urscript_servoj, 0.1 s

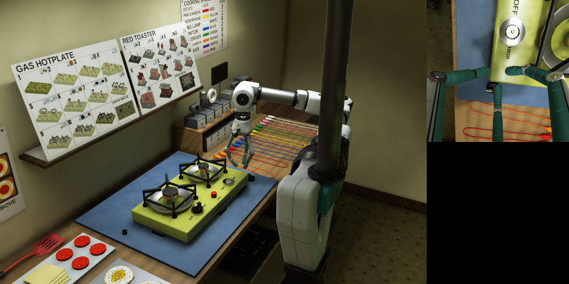R joints 88 82 -78 106 -88 98 -133, 428 -407 126, 0 1 -100, 92 -39 0, 28, tips 0 -21 200, 18 10 199, -18 10 199. Torso joints 342. Base. Camera -215 832 914, 48 -76 -44, -85 -53 -1
servoj([1.5414, 1.4291, -1.3585, 1.8510, -1.5417, 1.7070, -2.3209])
rq_move(214)
set_thumb([0.000, -0.021, 0.200])
set_index([0.018, 0.010, 0.199])
set_middle([-0.018, 0.010, 0.199])
set_torso([0.342])
set_base([0.000, 0.000, 0.0000])

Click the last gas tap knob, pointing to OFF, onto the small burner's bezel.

servoj([1.4913, 1.5197, -1.3707, 1.7738, -1.5723, 1.6459, -2.3687])
set_middle([-0.018, 0.010, 0.200])
set_base([0.000, 0.000, -0.0001])
